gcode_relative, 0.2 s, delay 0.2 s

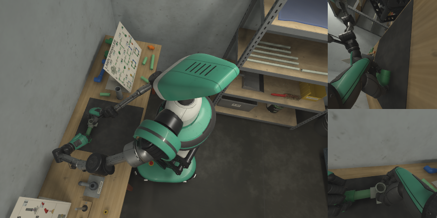R 509 210 52, 14 47 -87, 98 -16 7, 17, tips 15 25 124, 16 68 125, 7 45 62, -10 43 56, -22 42 51. L 468 319 24, 32 -38 -87, 44 87 -22, 24, tips 14 -20 124, 15 -73 125, 6 -45 63, -10 -42 56, -22 -42 51. Base. Camera -83 411 1305, 18 -39 -90, -85 -53 7

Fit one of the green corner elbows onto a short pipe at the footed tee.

T1 G91 G1 X0.0 Y-0.6 Z-0.2 A0.0 B0.0 C0.0 S1.6
T1 M100 (thumb) 1.0 0.1 0.0
T1 M100 (index) -0.5 0.9 1.1
T2 G91 G1 X1.3 Y-4.5 Z-0.1 A0.0 B0.0 C0.0 S8.1
